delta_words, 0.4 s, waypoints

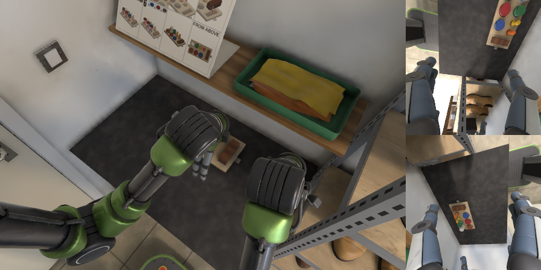R 179 583 204, 6 100 8, -68 10 -73, 126, tips 0 -76 146, 12 74 147, -12 74 147. L 34 583 309, 6 100 7, 48 -9 87, 126, tips 0 75 145, 12 -74 147, -12 -74 147. Base. Camera 991, 1 85 52, 100 -1 0

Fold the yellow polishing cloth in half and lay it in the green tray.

R left 11 down 25 near 17 tipnear 1t500500500i500500500m500500500 L left 12 down 25 near 17 tipnear 1t500500500i500500500m500501500 B500500500
